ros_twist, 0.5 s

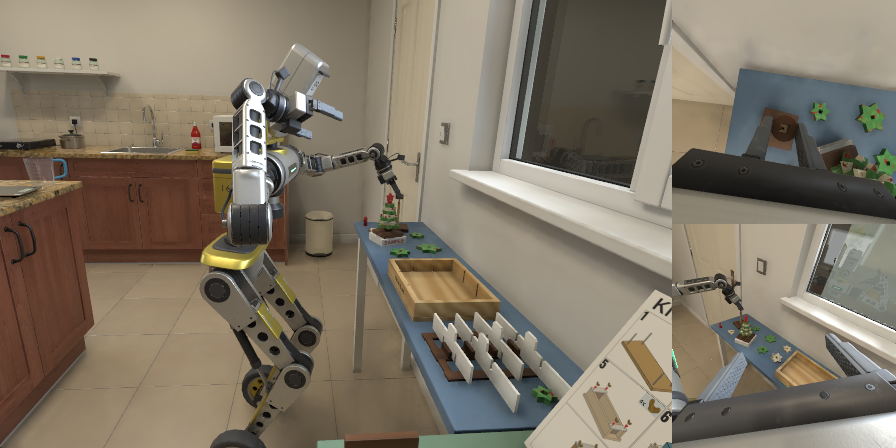R 230 -213 1236, 69 66 -29, 71 -56 42, 110. L 481 433 935, 52 4 -85, 9 -100 0, 32. Base. Camera 361 -1225 1276, -8 96 -28, 100 9 3

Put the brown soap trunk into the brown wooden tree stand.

right_twist: {linear: {x: 0.000, y: 0.000, z: 0.000}, angular: {x: 0.00, y: 0.00, z: 0.00}}
right_gripper: {position: 0.110}
left_twist: {linear: {x: 0.001, y: 0.000, z: -0.061}, angular: {x: 0.00, y: 0.00, z: 0.00}}
left_gripper: {position: 0.000}
cmd_vel: {linear: {x: 0.000, y: 0.000}, angular: {z: 0.000}}
